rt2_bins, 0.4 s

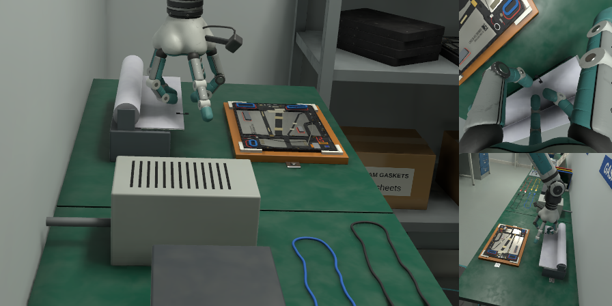R 639 257 80, -2 0 -100, 99 15 -2, 26, tips 0 -21 132, 111 -36 131, 12 17 132, -12 17 132, -113 -36 129. Base. Camera 503 1506 488, 4 -93 -37, -100 -6 6

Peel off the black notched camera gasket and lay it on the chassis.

0 128 132 120 128 128 128 213 128 128 128 128 128 128 128 128 128 128 128 128 128 128 128 128 128 128
